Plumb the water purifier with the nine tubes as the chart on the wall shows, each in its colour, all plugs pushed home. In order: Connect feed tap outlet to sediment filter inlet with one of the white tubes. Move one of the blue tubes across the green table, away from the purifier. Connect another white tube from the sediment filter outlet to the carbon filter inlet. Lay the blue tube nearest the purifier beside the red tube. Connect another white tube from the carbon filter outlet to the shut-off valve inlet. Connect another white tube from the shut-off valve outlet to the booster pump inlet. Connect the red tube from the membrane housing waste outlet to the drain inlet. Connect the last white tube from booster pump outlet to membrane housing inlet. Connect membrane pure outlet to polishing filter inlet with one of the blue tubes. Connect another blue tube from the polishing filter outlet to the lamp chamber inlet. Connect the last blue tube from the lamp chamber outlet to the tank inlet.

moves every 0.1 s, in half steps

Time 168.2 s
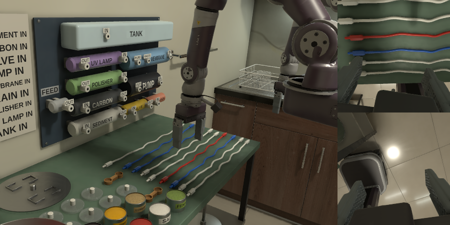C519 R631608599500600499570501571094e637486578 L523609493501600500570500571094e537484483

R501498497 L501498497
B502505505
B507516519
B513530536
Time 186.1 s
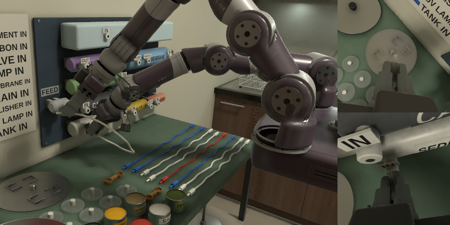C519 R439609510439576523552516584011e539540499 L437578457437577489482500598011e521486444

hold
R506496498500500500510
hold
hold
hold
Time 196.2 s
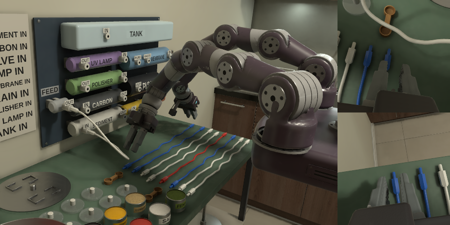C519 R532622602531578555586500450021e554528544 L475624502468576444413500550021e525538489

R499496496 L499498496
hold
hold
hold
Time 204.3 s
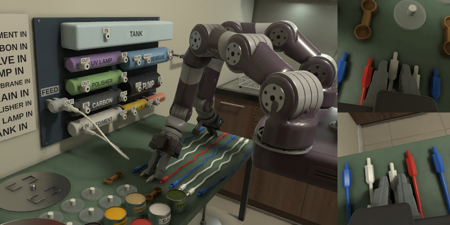C519 R557634580535576554584500446013e555525537 L495634479466577446415500553019e530526488

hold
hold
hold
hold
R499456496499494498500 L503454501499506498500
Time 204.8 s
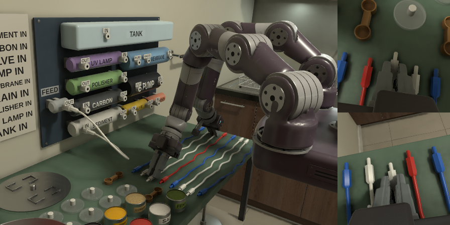C519 R557634580535576554584500446011e555525537 L495634479466577446415500553011e530526488

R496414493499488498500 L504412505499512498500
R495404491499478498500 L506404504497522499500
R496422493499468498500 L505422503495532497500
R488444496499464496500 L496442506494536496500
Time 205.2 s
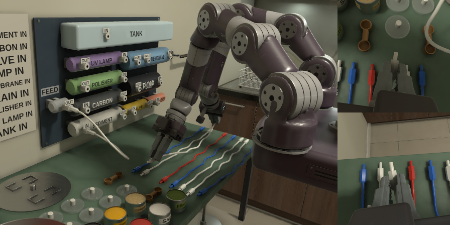C519 R555617578526576559592499460012e561509533 L496617480459577451425502566011e535510484

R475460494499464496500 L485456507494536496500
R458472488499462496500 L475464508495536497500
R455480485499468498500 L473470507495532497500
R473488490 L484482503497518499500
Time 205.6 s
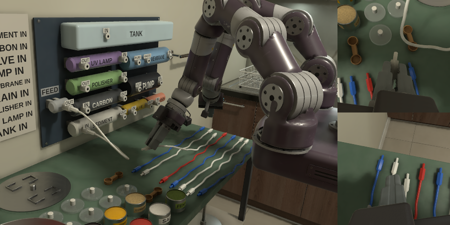C519 R548611576512577563599497486000e563503529 L491610482450577460444507583011e536503480

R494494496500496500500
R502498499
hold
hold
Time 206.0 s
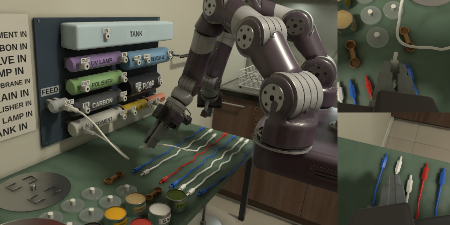C519 R547610576510577563599497488000e563502528 L491609483449577461446507584011e536502479

R503500497500502500521
R511514496501512502500
R520530496501524502500
R524538496499532503500
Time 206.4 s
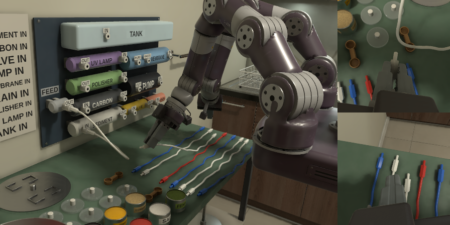C519 R549614576516577562598497479000e562505529 L491609483449577461446507584011e536502479

R524538496499532504500
R525536494499530504500
R523532493501526504500
R513518496501516502500
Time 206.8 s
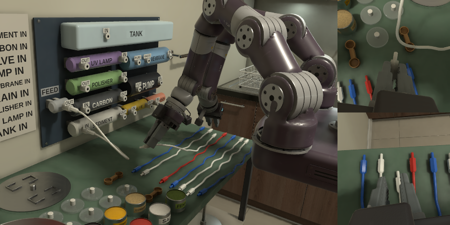C519 R554622575527577557591500458021e558512532 L491609483449577461446507584011e536502479

hold
hold
hold
R501522497502500499500
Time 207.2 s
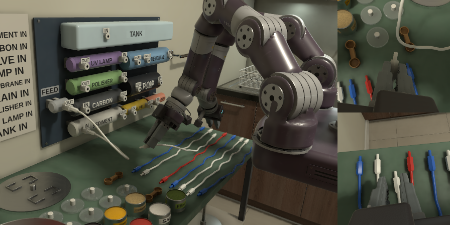C519 R554623575528578556589500455021e558513532 L491609483449577461446507584011e536502479

R503546495
R503550495502502499500
R501538497
R501526497
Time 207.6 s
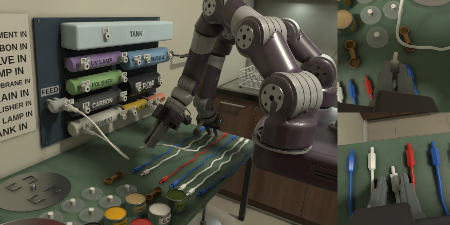C519 R554632575530577557589500454021e554522533 L491609483449577461446507584011e536502479

R503516497
R501506497
R501502497500498500479
hold
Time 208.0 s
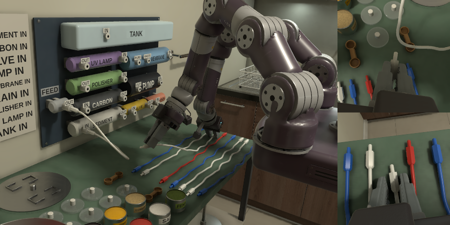C519 R554634575529576557589500454021e554524533 L491609483449577461446507584011e536502479

hold
hold
hold
hold
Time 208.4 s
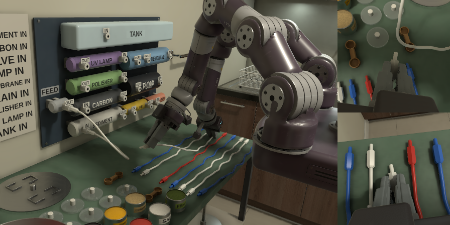C519 R554634575529576558589500455011e554524533 L491609483449577461446507584011e536502479

hold
R501458496498496501500 L482488504497512499500
R499414492497488499500 L463478508496524499500
R495404491499476498500 L457472510497528499500
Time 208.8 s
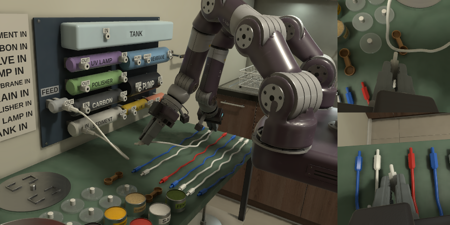C519 R553623574525577559592500461011e557515531 L486607484446576465455510589011e535501478

R493422492499468496500 L459474509498528501500
R483442493499464496500 L461476511496528501500
R470458493501462496500 L462478512496528499500
R452472488501462496500 L462478512496528499500
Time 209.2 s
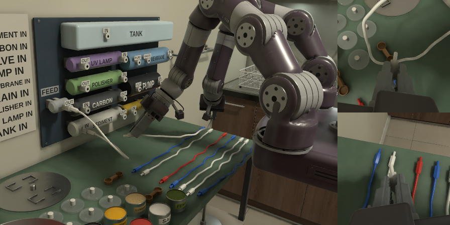C519 R549612572510577563599497487011e563503527 L477602487441576474474512596011e533498474

R435478481499462498500 L464478512496528501500
R423482477499460498500 L465478509496528501500
R419484476499460498500 L465478509496528501500
R416488475499460498500 L466478511496528501500
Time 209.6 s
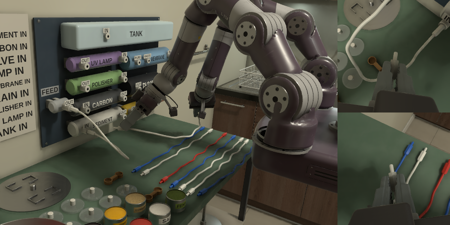C519 R534609568496577564599495512011e562501522 L470598489437576483492515599011e531496470

R417490477499462498500 L468480511496528501500
R415490477501462497500 L468480511496528501500
R416490475502460499500 L468478511496528501500
R416490475500460500500 L468478511496528501500
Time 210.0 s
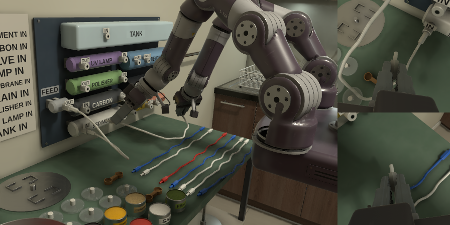C519 R514607563477576560590493543011e559502519 L462594492434575496515518597011e529494466

R416490475499460498500 L468478511496526501500
R413488474499460498500 L466478511496526501500
R413488474499460498500 L465478509496526501500
R413488474502460499500 L465478509497526503500
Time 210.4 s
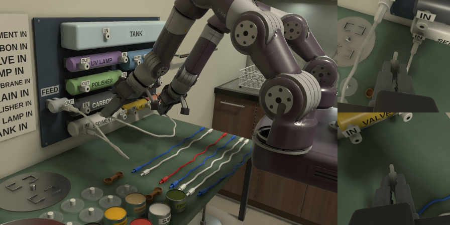C519 R496605558462577552574491567011e556504518 L454590495434575507534521592011e526493462

R413488474502460499500 L464476512497528503500
R415488473500462500500 L464476512497528503500
R422488475500464500500 L468478511497528503500
R451490485500476500500 L481484506
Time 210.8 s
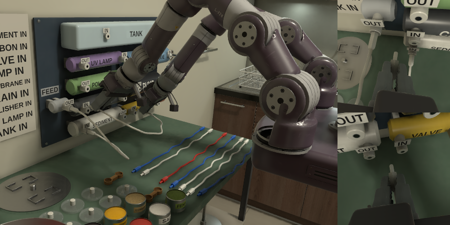C519 R478602552451576541554489584011e552507518 L447586497435574518550524583011e523492459

L494492502500506500500
R500496500
hold
hold
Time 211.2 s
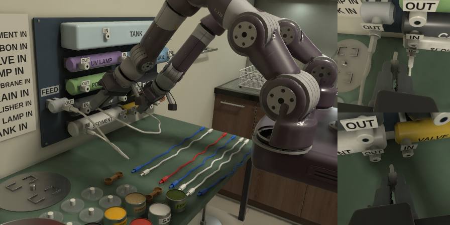C519 R477602552450576540552490585011e552507518 L446586497436574519551524582011e523492458

hold
R504500501 L504498501
L504498501
L504498501
R504498501
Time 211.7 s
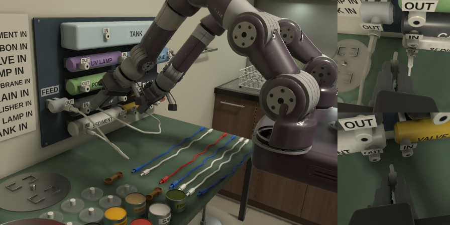C519 R478602552450576540552490585011e552507518 L446586498436574518551524582011e523492458

hold
hold
R487514492 L502516514
R472528484501498502500 L503530528
R467534483 L500536534501498502500
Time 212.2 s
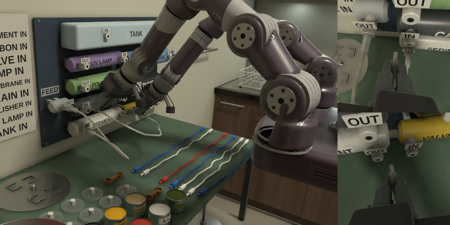C519 R475605551450576540552490585011e550511517 L447589501436575518551524583011e521495461

R468530485 L500528532
R476518491501500502500 L499518523
R484508497 L497506516
R487500504 L491500511
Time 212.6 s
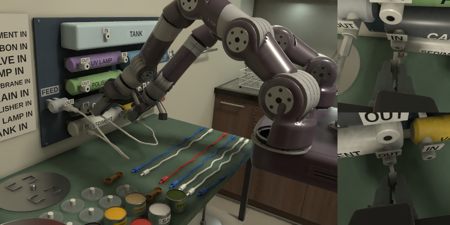C519 R469610549449576540552490585011e546517516 L445594506435574518550524583011e520500465

R486500509 L489498510
R479498513 L483498512
R472498518 L479500513
R470498518 L481500513
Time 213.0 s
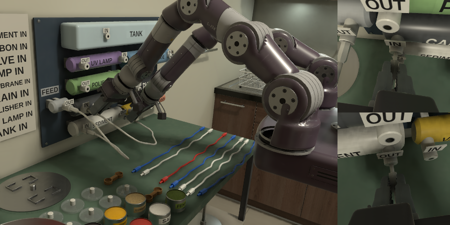C519 R468610549450577540552490585011e545519517 L444594507436574518550524583011e518503466

hold
R474496517
hold
R474494517
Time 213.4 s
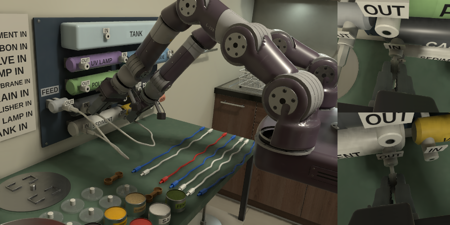C519 R467610550449576540552490585011e545520517 L443594508436575518551524583011e518503466

hold
hold
hold
R502498499
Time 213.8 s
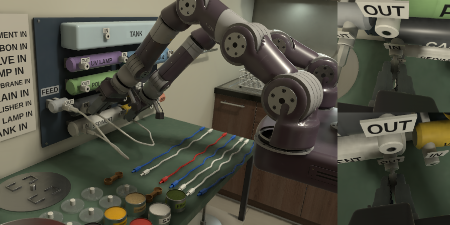C519 R466610550449576540552490585011e545520518 L442594508436575518550524583011e518503466

R516498493
R525498487498502492500
R529498484489502480500 L493498504503502503500
R516498491491502484500
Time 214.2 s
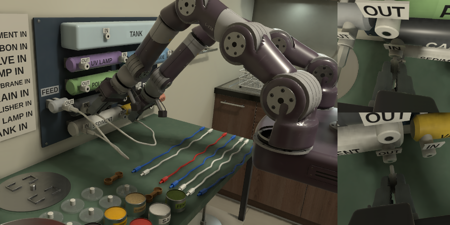C519 R470609548454580538552490585011e545517517 L442594508436574518551524583011e518503466

hold
L494496506501500502500
R500498500
hold
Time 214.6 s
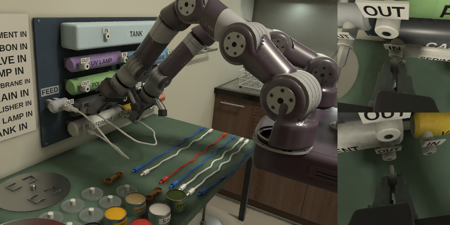C519 R470610548456581537552489585011e545517517 L442594508436574518551524583011e518503466

hold
hold
R498496501
R494496502497500499500
R492496502
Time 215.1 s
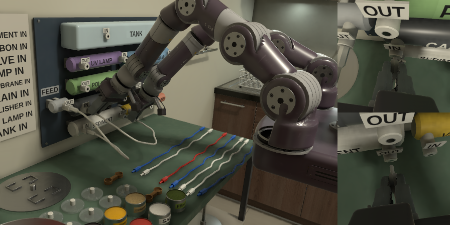C519 R469609548456582537552490585011e545517517 L442594508436574518551524583011e518503466

R493498504
R492500507
R490500508
R486500509
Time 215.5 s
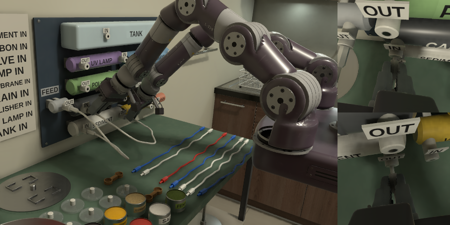C519 R467609550457582537552490585011e545519518 L442594508436574518550524583011e518503466

R485500511
R486500509
hold
hold
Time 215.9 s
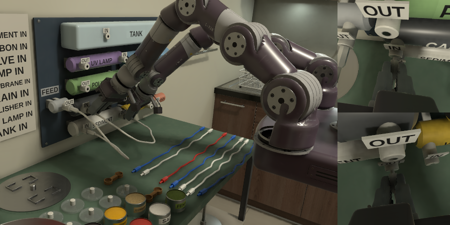C519 R466609551457582537552490585011e544521518 L442594508436574518550524583011e518503466

R484498509499498498500 L482494510497498497500
R475498514496498495500 L473494515493496492500
R474498517498496501500 L474496517497494497500
R476500516505494509500 L478498516504496505500
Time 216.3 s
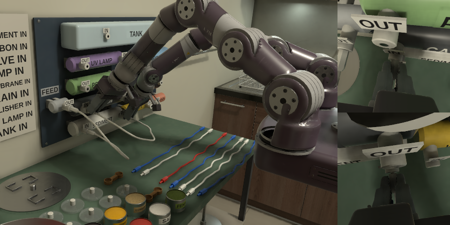C519 R465609552459584534550490586011e544524520 L441594509439578512549525584011e517505467

R479500513508498512500 L482498510508502510500
R480498511508502512500 L482500510508508510500
R480496511502506508500 L482498508501508504500
R480496509499508503500 L482498508497508499500
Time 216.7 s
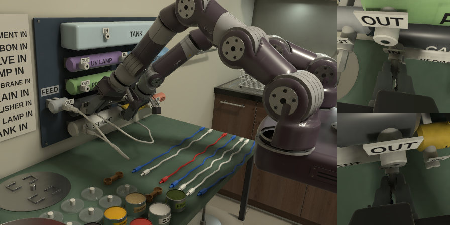C519 R464609552457582537553489584011e543523519 L441594509438577517552524582011e517504467

R480496509498506501500
R480496509501502504500 L482498510
hold
hold
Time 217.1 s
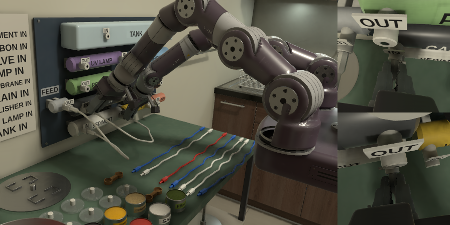C519 R464609551459583538555489583011e543524518 L441594509439577517553524581011e516504466

R493496504502496506500 L495498504503498503500
R502496499502492506500 L506498498503494503500
R506496498 L508498498
hold
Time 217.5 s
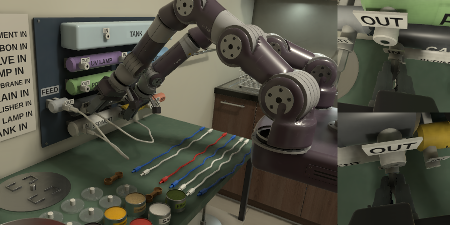C519 R465609552456582537552490585011e544521519 L441594509437576516550524583011e518503466

hold
hold
hold
R503496497500500500510 L507498496500500500510
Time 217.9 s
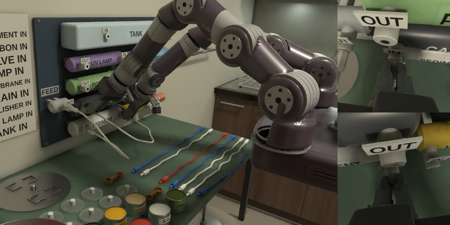C519 R465609552456582537552490585011e544520518 L441594509437576516550524583011e518502466

hold
hold
L504498499
R518486503501502502500 L513482489500496500500
